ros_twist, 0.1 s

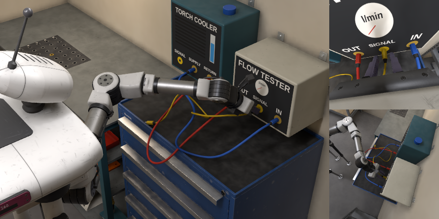R 924 -33 1117, 75 2 -66, 3 -100 1, 32. Base. Camera -179 -977 2143, 49 65 -58, 79 -62 -2

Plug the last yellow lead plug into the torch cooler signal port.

twist: {linear: {x: -0.136, y: 0.080, z: 0.085}, angular: {x: -0.01, y: 0.08, z: 0.40}}
gripper: {position: 0.032}
cmd_vel: {linear: {x: 0.000, y: 0.000}, angular: {z: 0.00}}
